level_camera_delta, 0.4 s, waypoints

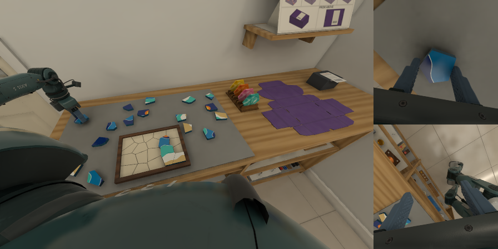R 418 147 74, 0 100 -1, -6 -1 -100, 80. L -520 444 445, 1 100 0, 86 -1 -51, 52. Base. Head 19 48. Camera 484, 0 74 67, 100 0 0

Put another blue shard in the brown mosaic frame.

R500500499 L540470480501511500492 B500500500 E500500
